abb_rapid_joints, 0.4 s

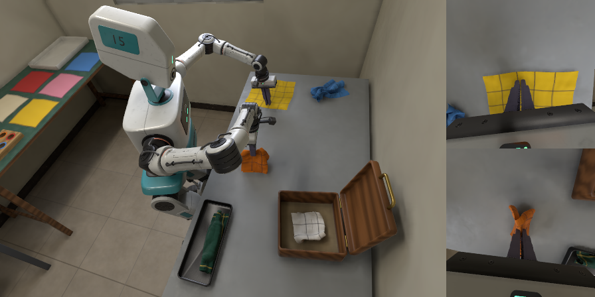R joints 118 24 -116 109 111 -69 88, 401 -80 108, 0 0 -100, -21 -98 0, 3. L joints 90 58 -102 92 88 -70 -76, 523 334 15, 14 -5 -99, -92 35 -15, 4. Torso joints 312. Base. Camera 380 -800 1052, -9 63 -77, 99 -3 -15
T_ROB_R: MoveAbsJ [117.9,23.9,-116.3,108.9,110.9,-69.4,87.6], vmax, fine, tool0;
T_ROB_R: g_MoveTo 3.5;
T_ROB_L: MoveAbsJ [90.0,58.1,-101.8,91.7,87.5,-69.6,-76.4], vmax, fine, tool0;
T_ROB_L: g_MoveTo 4.3;
Set_torso [311.7];
Set_base [0.0,0.0,0.0];

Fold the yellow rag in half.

T_ROB_R: MoveAbsJ [120.8,24.9,-114.7,106.0,114.9,-73.4,83.7], vmax, fine, tool0;
T_ROB_R: g_MoveTo 5.2;
T_ROB_L: MoveAbsJ [89.6,55.6,-101.5,97.5,85.0,-70.2,-67.6], vmax, fine, tool0;
T_ROB_L: g_MoveTo 7.2;
